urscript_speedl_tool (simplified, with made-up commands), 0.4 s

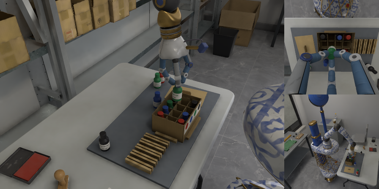R 101 418 643, 16 98 -10, -86 10 -50, 15, tips 0 -16 145, 12 7 144, -13 8 145. Base. Camera 1147, -1 59 81, 100 3 0

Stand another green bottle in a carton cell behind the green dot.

speedl(in_tool([0.086, -0.050, 0.034, -0.03, -0.03, 0.00]), a=5)
rq_move(254)
set_thumb([0.000, 0.000, 0.000])
set_index([0.000, 0.000, 0.000])
set_middle([0.000, 0.000, 0.000])
set_base([0.000, 0.000, 0.000])
